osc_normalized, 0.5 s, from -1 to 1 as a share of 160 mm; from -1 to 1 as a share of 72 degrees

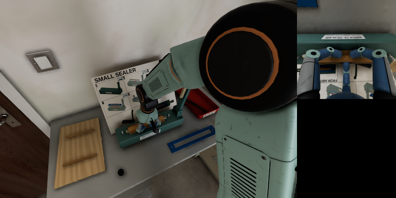R 417 85 69, 12 2 -99, 40 91 7, 24, tips 0 -20 132, 17 8 131, -19 10 132. Base. Camera 50 186 635, 67 -21 -71, -30 -96 0

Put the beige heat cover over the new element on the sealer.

[-0.001, -0.002, -0.007, -0.003, 0.028, 0.000, 0.86, 0.000, 0.000, 0.000, -0.003, 0.012, 0.008, -0.004, -0.006, -0.004, 0.000, 0.000, 0.000]
